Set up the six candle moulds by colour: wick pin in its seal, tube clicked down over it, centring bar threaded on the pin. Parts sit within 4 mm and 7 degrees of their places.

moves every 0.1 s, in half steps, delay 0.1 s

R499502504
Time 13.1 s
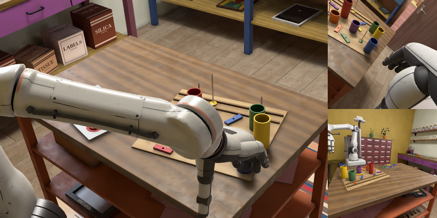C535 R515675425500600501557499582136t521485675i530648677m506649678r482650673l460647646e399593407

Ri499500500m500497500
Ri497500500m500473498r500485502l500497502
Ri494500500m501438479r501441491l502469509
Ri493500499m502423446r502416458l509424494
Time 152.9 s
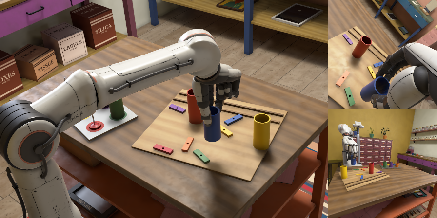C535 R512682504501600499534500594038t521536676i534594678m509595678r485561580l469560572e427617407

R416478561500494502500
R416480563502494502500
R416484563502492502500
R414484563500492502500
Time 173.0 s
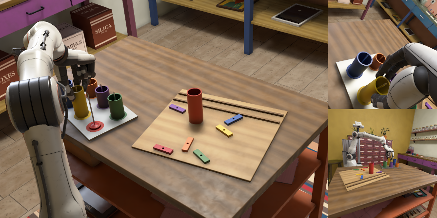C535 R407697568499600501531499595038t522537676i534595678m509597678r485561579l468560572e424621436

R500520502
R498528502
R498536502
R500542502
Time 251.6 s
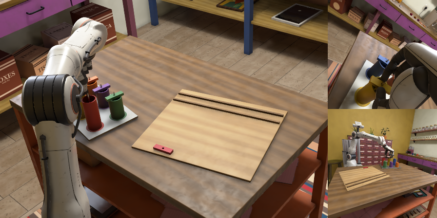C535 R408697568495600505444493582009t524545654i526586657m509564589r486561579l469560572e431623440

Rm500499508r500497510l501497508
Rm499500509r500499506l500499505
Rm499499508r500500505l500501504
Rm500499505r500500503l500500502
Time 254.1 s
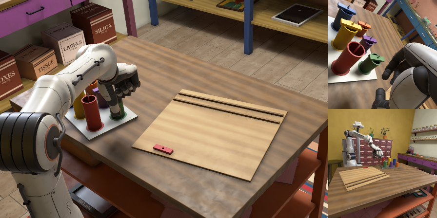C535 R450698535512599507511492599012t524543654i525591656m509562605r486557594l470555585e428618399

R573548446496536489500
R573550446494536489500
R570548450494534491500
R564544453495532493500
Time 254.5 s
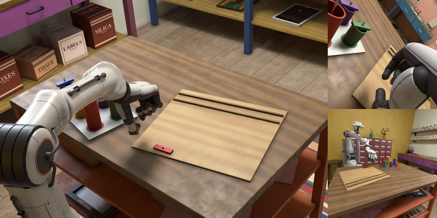C535 R465707524517599501534493594012t524543654i525591656m509562605r486557594l470555585e427619395

R550538464495526493500
R532530478497516493500
R517520491497508494500
hold
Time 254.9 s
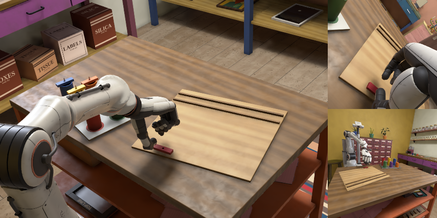C535 R477715514520598496551493586012t524543654i525591656m509562605r486557594l470555585e426619395

R500504502
hold
hold
hold
R501510504
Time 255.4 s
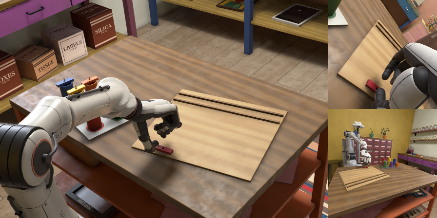C535 R477715514521598495551493586012t524543654i525591656m509562605r486557594l470555585e426619395

R505518503
R507528503500502500500
R506534501
R504532499
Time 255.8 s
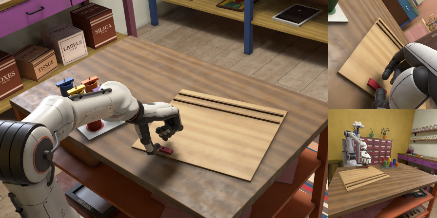C535 R478720514521598495552493585012t524543654i525591656m509562605r486557594l470555585e427618398

R502522500
R500510502
hold
hold
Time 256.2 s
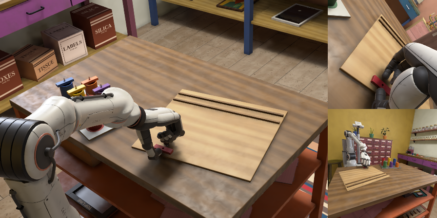C535 R479723514521598495552493585012t524543654i525591656m509562605r486557594l470555585e427618398

Rt500505500i501495500
hold
hold
Rt500502500i500495500
hold
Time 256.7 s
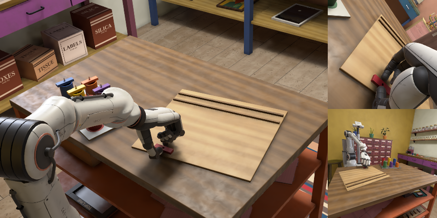C535 R479723514521598495552493585004t524548654i526585656m509562605r486557594l470555585e427618398

Rt500502500i500495500
Rt500500499i500499499
Rt501503498i501496497m500500497r500500497l500501497
Rt501506497i502493496m500500495r500500496l501500496
Rt501507497r500500496l501501496
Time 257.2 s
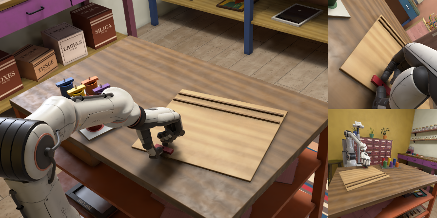C535 R479723514521598495552493585003t524548654i526583656m509562604r486557593l470555584e427618398

Rt501508497i501492497m500500495r500500496l501501496
Rm500500496r500500496l501501496
Rt501509497m500500496r500500496
Rm500500496r500501496l500501497
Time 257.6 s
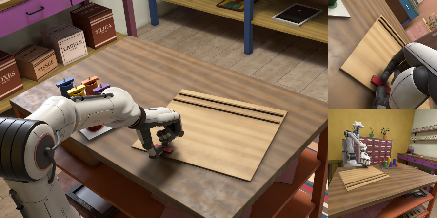C535 R479723514521598495552493585002t525548654i526582656m509562597r486557587l470557578e427618398

Rm500500496r500501496l500501497
R501498504m500500496r499501496l500501497
R499486504m500501496r499501496l500501497
R491466508500494500500
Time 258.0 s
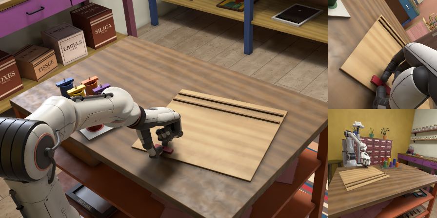C535 R479722514521598495552493585002t524549654i526582656m509562592r486558582l470558574e427618398

R479444516500488500500
R464434525498480500500m500501499r500502499l500501499
R449438532498470500500
R440448538500466502500
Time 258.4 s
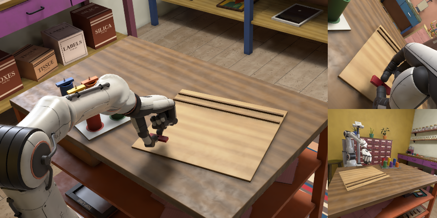C535 R475711516522598497544493589003t524549654i526582656m509563590r486559580l469559573e426619393

R438458540500464502500r499502499
R438464540500464502500
R436470540500464502500
R438474540500464502500
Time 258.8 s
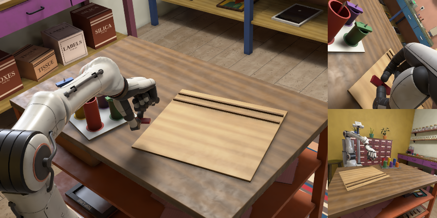C535 R461700524522597502519493598003t524549654i526582656m509564589r485561579l469560572e427619392

R438474540500464502500
R438474540501464504500
R436474538501464504500
R438474538501464504500
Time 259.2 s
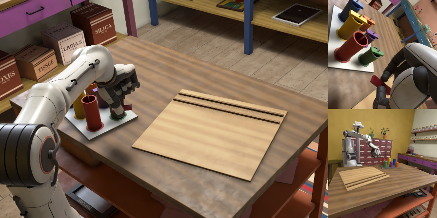C535 R448693532521597508492493599003t524549654i526582656m509564589r485561579l469560572e428618396

R438474540500464502500
R439476542500466502500
R438478540499466504500
R440478540499464504500
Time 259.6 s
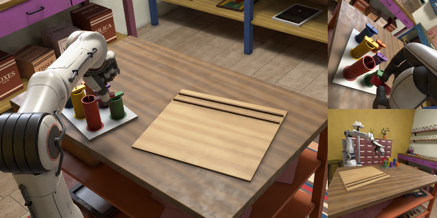C535 R433686542518597514463494593003t524549654i526582656m509564589r485561579l469560572e430617405

R442480539500464502500
R451486534500472502500
R466496523501482504500
R480502514501490504500
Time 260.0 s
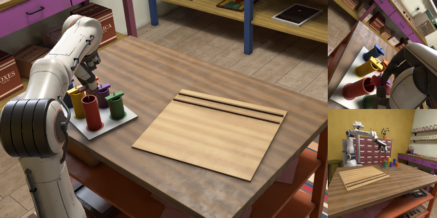C535 R421681549514597517443494582003t524549654i526582656m509564589r485561579l469560572e430617413

hold
R499504504500498502500
hold
hold
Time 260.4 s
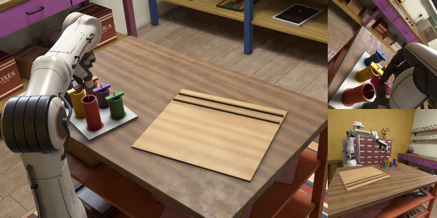C535 R420682549512598518440493580003t524549654i526582656m509564589r485561579l469560572e430617414

R503512506500502500500
R505522507
R505526507500504500500
R503526506
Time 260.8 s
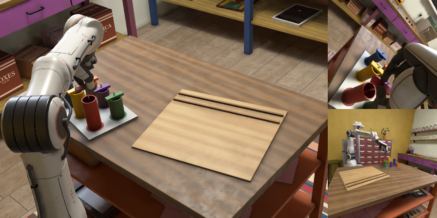C535 R421684550512598518441493580003t524549654i526582656m509564589r485561579l469560572e430617414

R503524504
R500522502
R500520502
R498522502
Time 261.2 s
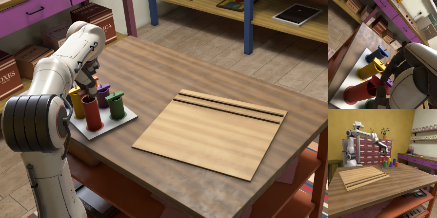C535 R421689550513598518442493581003t524549654i526582656m509564589r485561579l469560572e430617415

R498524502
R498524502
R498520502
R498514502
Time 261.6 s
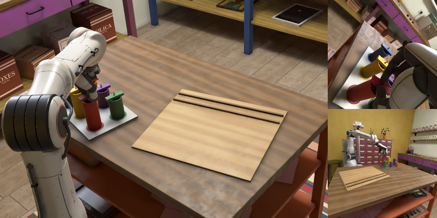C535 R421693550513598518442493581003t524549654i526582656m509564589r485561579l469560572e430617415

R500508502
hold
hold
R499504504
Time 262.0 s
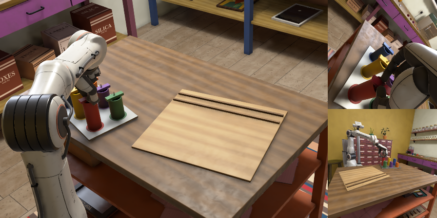C535 R421694550513598518442493581003t524549654i526582656m509564589r485561579l469560572e430617415

Rt501507497i501494498
Rt500502499i500498499
Rt500499500i500501500
Rt500498500
Rt500498500i500502500
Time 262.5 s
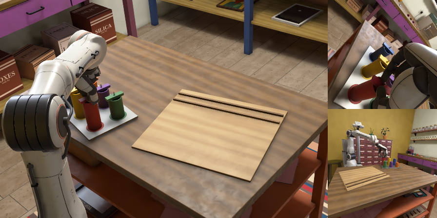C535 R421694550513598518442493581004t524548654i525583657m509564589r485561579l469560572e430617415

Rt500497500i499503500
Rt500495500i499506500m500499502r500499502l500499502
Rt500497500m500499508
Rm500499508r500497508l501497507
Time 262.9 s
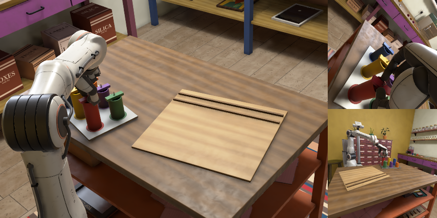C535 R421694550513598518442493581011t524543654i525589657m509563592r485560581l468559574e430617415

Rm500500509r500498506l502496506
Rm500500508r501496506l501498507
Rm500500503r501498505l501499506
Rm500500503l500501504
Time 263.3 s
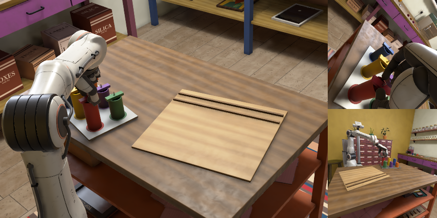C535 R421694550513598518442493581012t524543654i525590657m509562602r486556588l469555581e430617415

Rm500500503r500500503l501500503
Rm500500503r499501502
R500502502r499501502
R500492502r500501502
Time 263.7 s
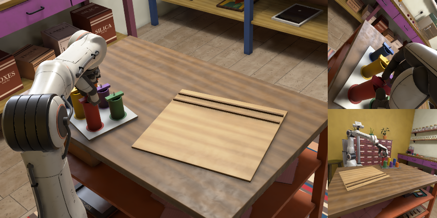C535 R421694550513598518442493581012t524543654i525590657m509562605r486556593l470556585e430617415

R501478504
R499454504
R501432504
R506424499
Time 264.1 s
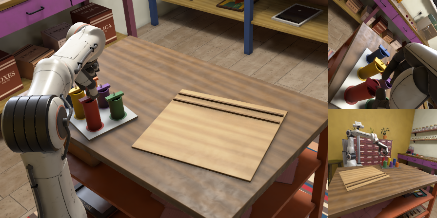C535 R421684550513598518442492581012t524543654i525590657m509562605r486557594l470555585e430617414

R513426492498502500500t500497500i500503500
R521444484498512500500t500494500i500505500
R530466476498522498500
R540482466500528498500i499503500
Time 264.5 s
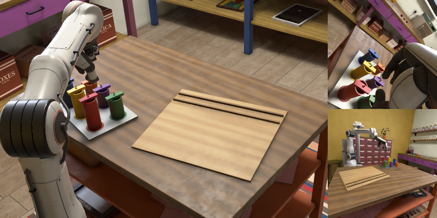C535 R425672546513598517447493585017t524540654i525594657m509562605r486557594l470555585e430617411

R549488458500532500500
R556492451498534500500
R556494451498534498500
R554494453497534496500
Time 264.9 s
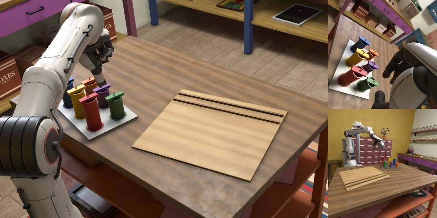C535 R438668534517598513472492596021t524537654i524596657m509562605r486557594l470555585e428618396

R551494458497530496500
R539496468498522498500
R523500481498514498500
R509502494
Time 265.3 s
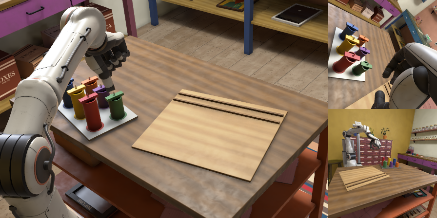C535 R446666526519598509489492599021t524537654i524596657m509562605r486557594l470555585e427620389

R502504502
hold
hold
R499502504500502500500
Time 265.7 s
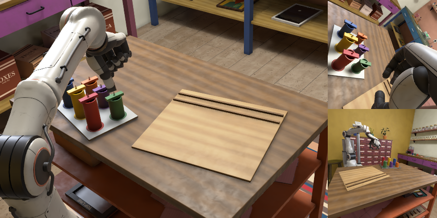C535 R447666526519598509490493599021t524537654i524596657m509562605r486557594l470555585e427620390

hold
hold
hold
hold
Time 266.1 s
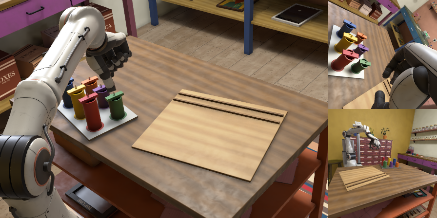C535 R447666526519598509491493599021t524537654i524596657m509562605r486557594l470555585e427620390

hold
hold
hold
hold
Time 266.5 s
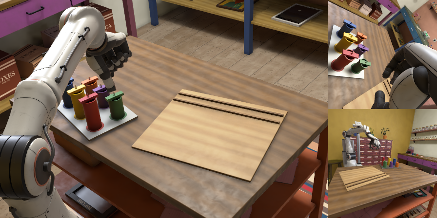C535 R447666526519598509491493599021t524537654i524596657m509562605r486557594l470555585e427620390

hold
hold
hold
hold
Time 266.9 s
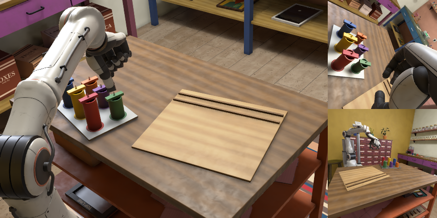C535 R447666526519598509491493599021t524537654i524596657m509562605r486557594l470555585e427620390

done
